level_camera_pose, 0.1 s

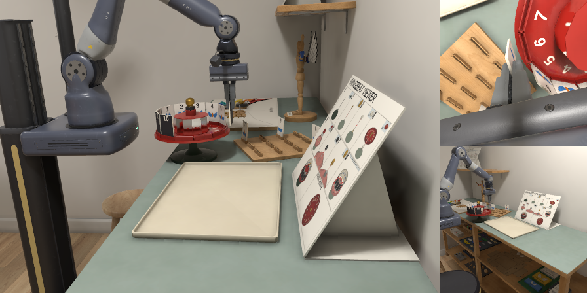R 20 230 1244, 0 100 0, -99 0 16, 2. Base. Camera 398, -1 28 96, 100 5 0
R505557561500600500401500516002 B500500500

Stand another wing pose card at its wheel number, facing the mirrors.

R501559562500600500401500516000
